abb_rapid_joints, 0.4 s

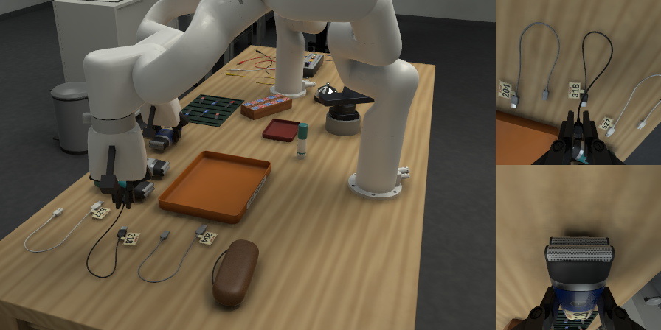R joints 35 43 2 88 -10 68 -19, 513 -29 29, -17 -30 -94, 87 -49 0, 46. L joints -25 32 20 96 -11 54 77, 643 403 103, -1 -4 -100, 98 -21 0, 12. Camera 629 1288 632, -23 -85 -47, -97 25 2
T_ROB_R: MoveAbsJ [35.5,42.7,1.7,87.7,-9.7,68.4,-19.0], vmax, fine, tool0;
T_ROB_R: g_MoveTo 46.1;
T_ROB_L: MoveAbsJ [-24.7,32.1,20.3,96.1,-10.6,54.5,77.0], vmax, fine, tool0;
T_ROB_L: g_MoveTo 12.0;

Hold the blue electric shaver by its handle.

T_ROB_R: MoveAbsJ [36.1,39.9,1.5,82.7,-5.7,76.9,-11.6], vmax, fine, tool0;
T_ROB_R: g_MoveTo 36.8;
T_ROB_L: g_MoveTo 0.0;
